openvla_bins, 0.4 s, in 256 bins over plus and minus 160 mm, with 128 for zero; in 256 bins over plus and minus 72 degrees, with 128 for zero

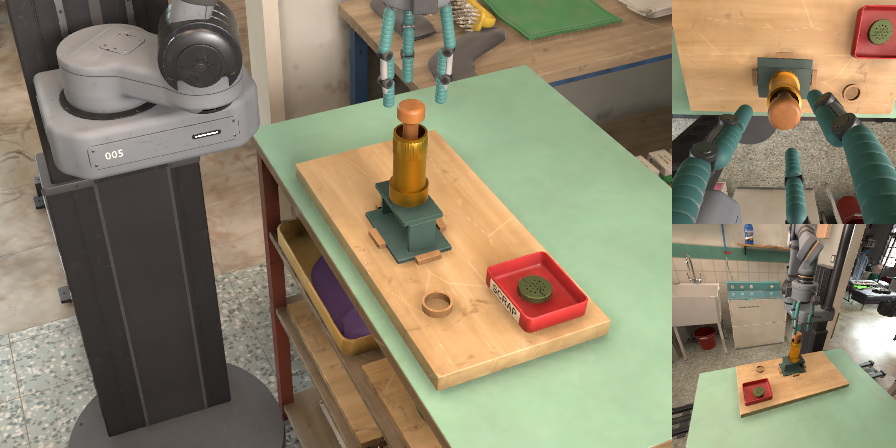R 107 -190 1326, 2 78 62, 91 24 -33, 68. Base. Camera 962, -2 -79 -62

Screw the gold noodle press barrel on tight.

127 104 110 128 128 128 135 128 128 128
